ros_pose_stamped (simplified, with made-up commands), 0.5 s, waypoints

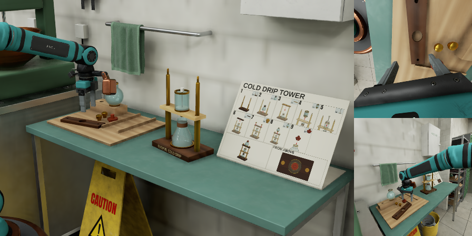R 575 114 883, 0 -1 -100, 80 59 -1, 80. Camera -262 -1679 1466, 56 77 -31, 81 -59 0
pose: {position: {x: 0.5745, y: 0.1140, z: 0.8832}, orientation: {x: 0.450, y: 0.893, z: -0.004, w: 0.001}}
gripper: {position: 0.0798}

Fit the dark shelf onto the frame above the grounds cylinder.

pose: {position: {x: 0.5621, y: 0.1764, z: 0.8405}, orientation: {x: 0.524, y: 0.851, z: -0.003, w: -0.002}}
